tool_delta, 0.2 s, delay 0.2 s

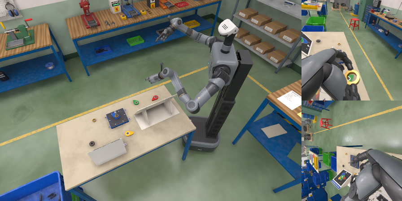R 63 821 1384, -40 -6 -92, -60 78 21, 71, tips 17 -13 122, 29 105 124, 6 44 75, -13 40 67. L -38 1084 1142, -23 75 62, 88 -11 45, 19, tips 18 -22 108, 26 -70 109, 6 -45 67, -13 -42 59. Base. Camera 1415, -3 77 63, 100 4 0

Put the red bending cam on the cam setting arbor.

R482549537522547569501t500500500i500500500m500500500r500500500 L500500500500500500485t501498499i499505498m500500500r500500499 B500500500
